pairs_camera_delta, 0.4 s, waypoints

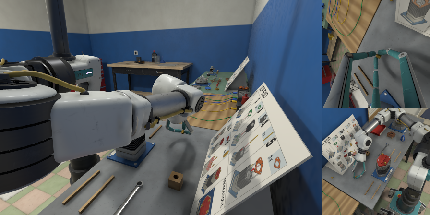R 96 97 708, 25 50 83, -29 85 -43, 11, tips 0 -8 198, 12 5 199, -13 6 199. Camera 392, -2 -93 -36

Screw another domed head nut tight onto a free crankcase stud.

position x=-2 y=+18 z=+2 rotation rx=+22.4 ry=+3.4 rz=-8.8 grip=-11 thumb thumb_x=+0 thumb_y=+0 thumb_z=+0 index index_x=-4 index_y=+0 index_z=-1 middle middle_x=+4 middle_y=-1 middle_z=-1
